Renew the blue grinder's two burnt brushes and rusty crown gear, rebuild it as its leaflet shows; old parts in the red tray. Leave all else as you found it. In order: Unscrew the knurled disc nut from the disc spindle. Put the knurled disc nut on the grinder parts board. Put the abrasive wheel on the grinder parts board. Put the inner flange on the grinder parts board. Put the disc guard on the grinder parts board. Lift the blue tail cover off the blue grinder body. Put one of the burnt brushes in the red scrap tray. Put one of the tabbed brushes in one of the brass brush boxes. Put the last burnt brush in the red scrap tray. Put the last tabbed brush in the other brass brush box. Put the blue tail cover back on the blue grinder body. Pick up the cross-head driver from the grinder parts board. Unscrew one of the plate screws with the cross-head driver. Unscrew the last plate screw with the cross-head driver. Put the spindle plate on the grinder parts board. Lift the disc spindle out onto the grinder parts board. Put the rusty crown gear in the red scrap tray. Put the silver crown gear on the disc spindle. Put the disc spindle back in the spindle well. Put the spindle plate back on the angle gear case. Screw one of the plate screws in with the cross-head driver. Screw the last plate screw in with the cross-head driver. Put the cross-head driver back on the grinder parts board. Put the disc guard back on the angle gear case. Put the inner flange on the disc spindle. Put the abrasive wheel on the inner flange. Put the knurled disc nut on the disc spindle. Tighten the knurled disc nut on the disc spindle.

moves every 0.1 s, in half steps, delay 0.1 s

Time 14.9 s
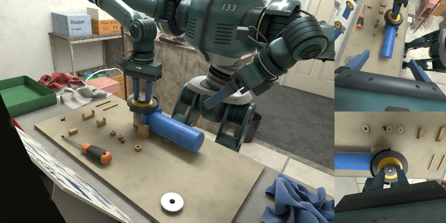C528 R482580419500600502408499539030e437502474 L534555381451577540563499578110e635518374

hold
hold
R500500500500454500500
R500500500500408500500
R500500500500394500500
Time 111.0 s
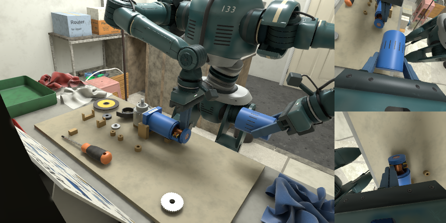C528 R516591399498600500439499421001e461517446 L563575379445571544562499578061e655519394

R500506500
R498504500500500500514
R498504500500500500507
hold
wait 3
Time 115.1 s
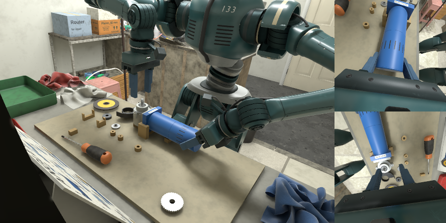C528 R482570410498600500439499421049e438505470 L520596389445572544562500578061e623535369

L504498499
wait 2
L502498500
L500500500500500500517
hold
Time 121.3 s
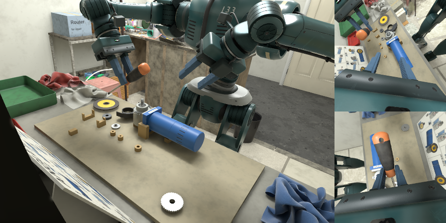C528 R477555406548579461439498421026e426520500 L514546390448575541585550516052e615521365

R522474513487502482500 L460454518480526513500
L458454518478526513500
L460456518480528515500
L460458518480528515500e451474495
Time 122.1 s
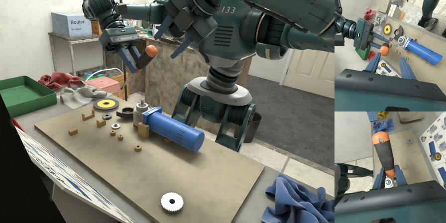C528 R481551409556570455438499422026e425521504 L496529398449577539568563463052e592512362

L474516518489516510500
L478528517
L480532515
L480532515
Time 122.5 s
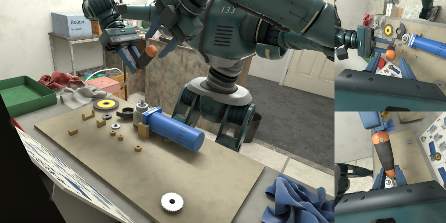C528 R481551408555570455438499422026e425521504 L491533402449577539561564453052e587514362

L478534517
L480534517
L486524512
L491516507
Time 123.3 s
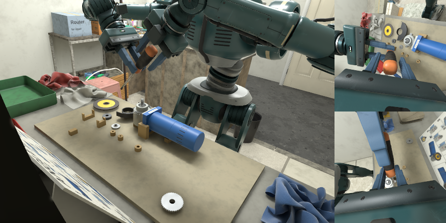C528 R481551409556570455438499422026e425521504 L484543407449577539561564453052e581518362

hold
L500500500
L500500500500500500460
L500500500500500500460
L500500500500500500460
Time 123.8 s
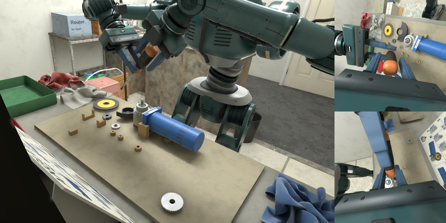C528 R481551409556570455438499422026e425521504 L484543407449577539561564453041e581518362

L500500500500500500460
L500500500500500500467
hold
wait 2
R500500500500500500524
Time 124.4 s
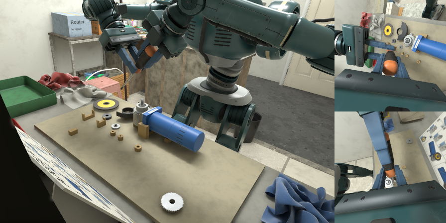C528 R481551409555570455438499422026e425521504 L484543407449577539561564453029e581518362

hold
hold
hold
hold
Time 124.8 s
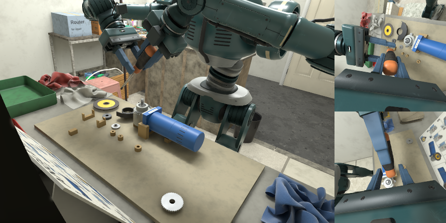C528 R481551409555570455438499422050e425521504 L484543407449577539561564453029e581518362

hold
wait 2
R493490507
R484480513 L500498502498500498500
R478474517 L503494508489506492500
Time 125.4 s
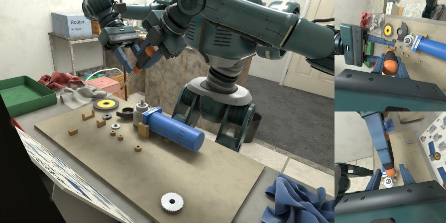C528 R479548410556570455438499422050e425520506 L484543407450577538561563452029e581518362

R479480519500500498540 L504488514478510485500
R481504523500500498540 L505482521473512482500
R484530527500500498540 L506476527475514481500
R490552526498498498540 L505472536477514481500
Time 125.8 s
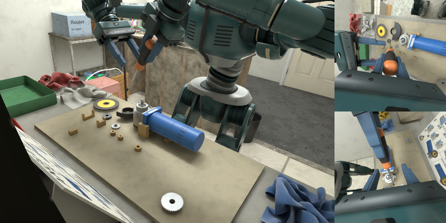C528 R475549415556569455438499422070e425522512 L485539411463589527563545437029e572508365

R495566523498500498540 L506470540477514481500
R497572523500500498500 L506474544477516481500e447440536
R499570520497500496500 L506480544477516479500
R501564518 L506494540479516479500
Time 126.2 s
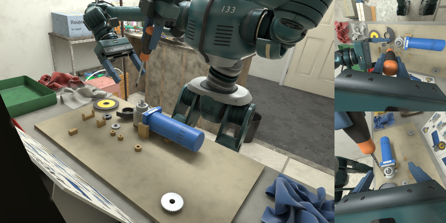C528 R474564420558567454438499421106e426527519 L487533421480597514560523424029e559496373

R499560518 L507510533479516479500
R498548512500500498500 L507522519481516479500
R499534510498500498500 L507526507483514478500
R499518504498500498500 L504528501488508488500
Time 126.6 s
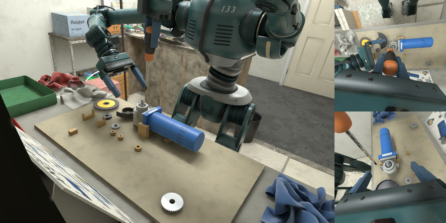C528 R474575423559566453438499421110e427532522 L488537425498600501553502415029e549492381

L502528500495502497500
L502528500
L500526500
L498526500
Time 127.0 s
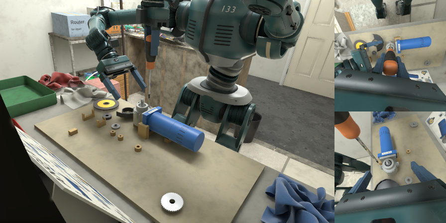C528 R474575423559565453438499421110e427532523 L488543425499600499552499414029e548495380

L500524500
L500514500
hold
hold
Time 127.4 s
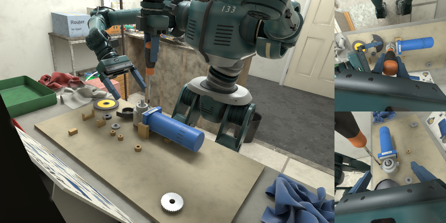C528 R474575423559565453438499421110e427532523 L488547425499600499552499415029e548496380

hold
L500506500
L500514502
L500516502
L500514500500494500500
L500510500500456500500
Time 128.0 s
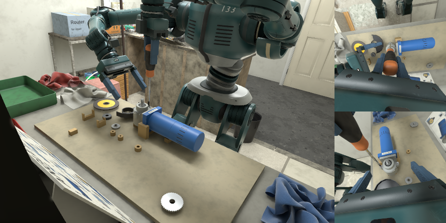C528 R474575423559565453438499421110e427532523 L488549426499600499552499415029e547497380

L500508500500416500500e503484506
L498508500500398500500e503478508
L498506500500392500500e503478508
L500506500500392500500
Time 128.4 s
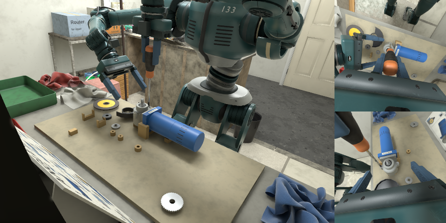C528 R474575423559565453438499421110e427532523 L488549426500600498592499460029e548493381

L500506500500392500500
R500500500 L500506500500394500500e503476510
L500506500502394500500
L498506500502394500500
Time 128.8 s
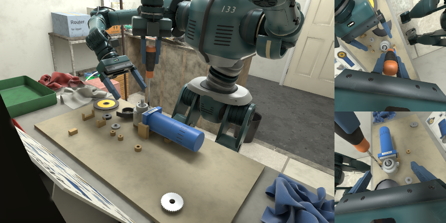C528 R474575423559565453438499421110e427532523 L487549426501600499592500539029e549488383

L498506500502392500500e502472516
L500506500500392500500
L500506500500394500500
L500506500502394500500
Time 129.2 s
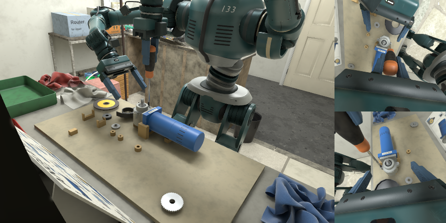C528 R474575423559565453438499421110e427532523 L487549426501600500536500593029e550482386

L500506500502394500500
L500506502500394500500e504468526
L500506502500394500500
L500506500502392500500
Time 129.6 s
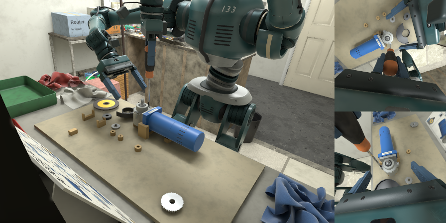C528 R474575423559565453438499421110e427532523 L487549425501600500458500591029e551475391

L500506500502394500500
L500506500500394500500
L500506502500394500500e504464538
L502506500500392502500
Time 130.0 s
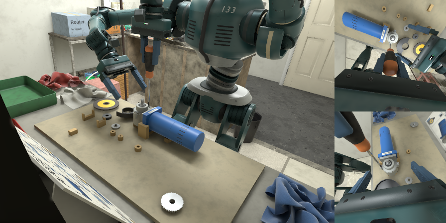C528 R474575423559565453438499421110e427532523 L487549425500600501406500533029e552468398

L502506500500392500500
L500506500500394500500
L500506502500402500500
L500506502500438500500
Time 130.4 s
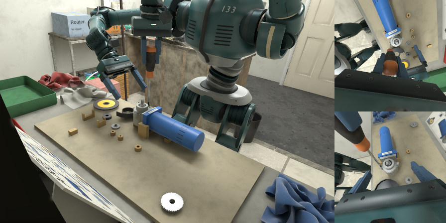C528 R474575423559565453438499421110e427532523 L488549425499600501410500456029e553462407

L500506500500476500500
hold
hold
L500496500
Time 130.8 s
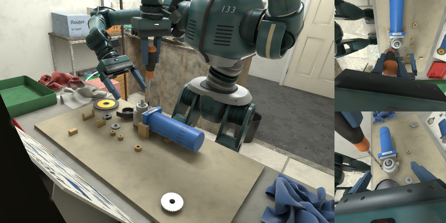C528 R474575423559565453438499421110e427532523 L488549425499600500421499439029e553461408

L500488500500508500500
L500488500500546500500
L500494500500584500500
L498500500500602500500
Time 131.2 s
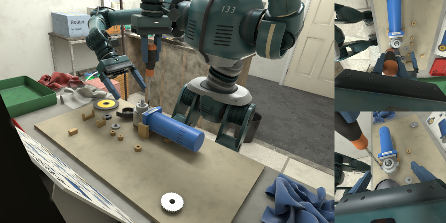C528 R474575423559565453438499421110e427532523 L488548425499600501409499460029e553463404

L498500500500606500500
L498500500500604500500
L500500500500604500500
L500500500500604500500
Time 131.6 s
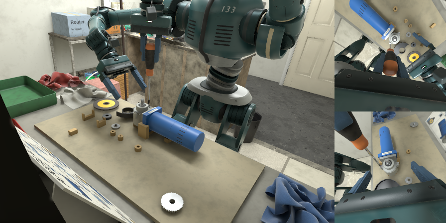C528 R474575423559565453438499421110e427532523 L487548425500600501407500537029e552470395

L498500500500606500500e496528474
L498500502500606500500
L500500502500606500500
L500500500500606500500
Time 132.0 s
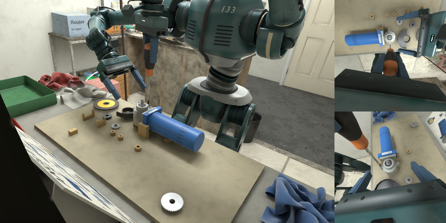C528 R474575423559565453438499421110e427532523 L487548425501600500463500593029e551477389

L500500500502604500500
L500500502502604500500
L500500502500606500500e494524487
L500500500500606500500
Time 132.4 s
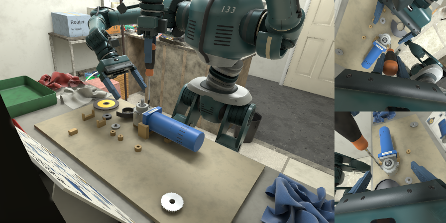C528 R474575423559565453438499421110e427532523 L487548426501600500540499592029e550484385

L502500500500606500500
L502500500500606500500
L502500502500606500500
L502500502500606500500e495520493
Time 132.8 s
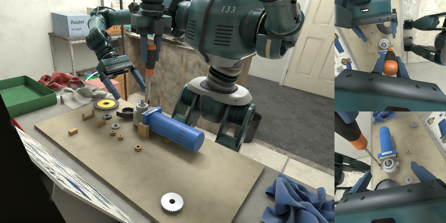C528 R474575423559565453438499421110e427532523 L488548426501600499594499534029e549490382

L502500500500604500500
L502500500500606500500
L502500500500606500500
L500500500500606500500
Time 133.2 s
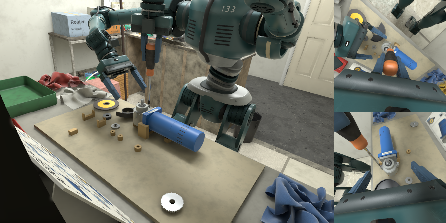C528 R474575423559565453438499421110e427532523 L488548426500600499594499466029e548494381

L500500498500598500500
L500500500500560498500
L500498500500522500500
hold
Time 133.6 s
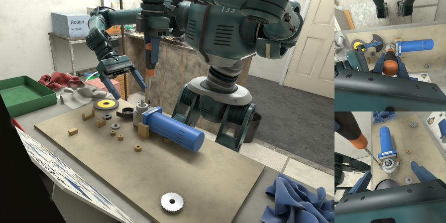C528 R474575423559565453438499421110e427532523 L488548425500600499553499415029e547498379

L500500500
hold
L498502500
L498504500
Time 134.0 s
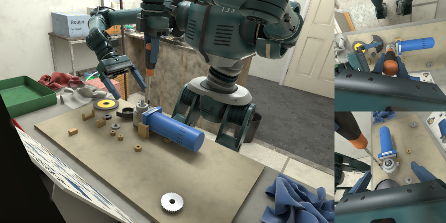C528 R474575423559565453438499421110e427532523 L488548426499600499552500414029e547499379

L500510500e500496502
L500512500500492500500
L500508500500456500500
L498504500500416500500
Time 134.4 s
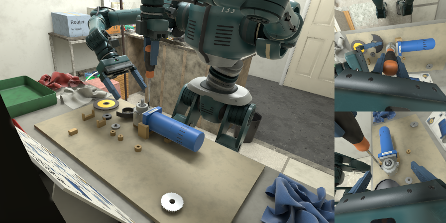C528 R474575423559565453438499421110e427532523 L488549426499600499563500423029e548498380

L498504500500398500500
L498504500500394500500
L498504500500392500500
L498506500500392500500e503474510
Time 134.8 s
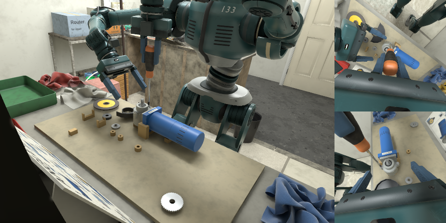C528 R474575423559565453438499421110e427532523 L488549426501600499599499490029e548494381

L498506500500392500500
L500506500500394500500
L500506500500394500500
L498506500500392500500
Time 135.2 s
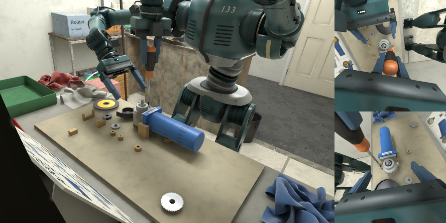C528 R474575423559565453438499421110e427532523 L487549426501600500576499564029e549488383

L498506500500392500500e504470516
L498506500500394500500
L500506500500394500500
L500506500500392500500
